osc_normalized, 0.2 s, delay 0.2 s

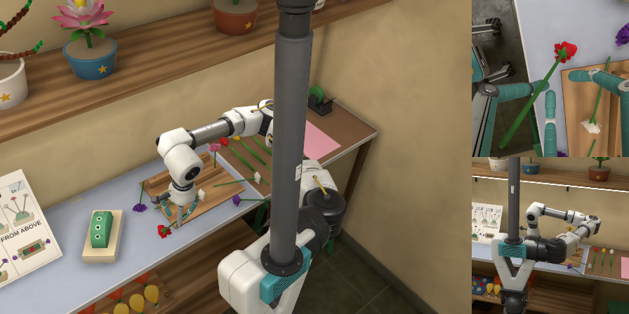R 426 -22 100, 17 -1 -99, 75 -65 14, 22, tips 0 -9 200, 30 18 200, -8 5 200. Base. Camera -251 414 1152, 51 -50 -70, -66 -75 5

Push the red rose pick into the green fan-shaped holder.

[-0.045, -0.006, -0.006, 0.000, 0.000, 0.000, 0.72, 0.000, 0.000, 0.000, 0.000, 0.000, 0.000, 0.000, 0.000, 0.000, 0.000, 0.000, 0.000]
